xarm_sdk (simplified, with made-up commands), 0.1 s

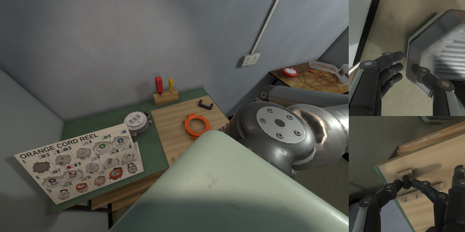R 117 -614 856, 5 5 -100, 64 76 7, 13, tips 0 -17 145, 23 88 141, 0 14 146, -23 86 141. L 121 283 436, 1 -1 -100, 1 -100 1, 13, tips 0 17 145, 23 -15 147, 0 -15 147, -23 -15 147. Base. Head -46 52. Camera 103 -56 1537, 43 -44 -79, -72 -70 0
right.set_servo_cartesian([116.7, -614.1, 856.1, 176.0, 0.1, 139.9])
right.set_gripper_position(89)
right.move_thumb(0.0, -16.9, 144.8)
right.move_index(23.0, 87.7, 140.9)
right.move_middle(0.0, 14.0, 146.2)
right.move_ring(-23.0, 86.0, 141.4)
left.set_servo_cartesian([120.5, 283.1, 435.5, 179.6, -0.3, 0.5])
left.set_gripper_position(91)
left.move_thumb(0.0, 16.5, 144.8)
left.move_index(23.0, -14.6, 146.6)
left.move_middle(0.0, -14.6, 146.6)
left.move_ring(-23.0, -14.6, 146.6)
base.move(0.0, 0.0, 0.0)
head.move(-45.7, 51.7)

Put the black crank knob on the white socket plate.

right.set_servo_cartesian([117.1, -613.5, 867.1, 176.0, 0.1, 139.9])
right.set_gripper_position(2)
right.move_thumb(0.0, -8.3, 141.8)
right.move_index(23.0, 88.7, 139.9)
right.move_middle(0.0, 1.7, 141.5)
right.move_ring(-23.0, 81.0, 143.4)
left.set_servo_cartesian([120.6, 283.4, 435.3, 179.5, -0.4, 0.5])
left.set_gripper_position(94)
left.move_thumb(0.0, 16.9, 144.9)
left.move_index(23.0, -15.4, 146.6)
left.move_middle(0.0, -15.4, 146.6)
left.move_ring(-23.0, -15.4, 146.6)
base.move(-0.1, 0.0, 0.0)
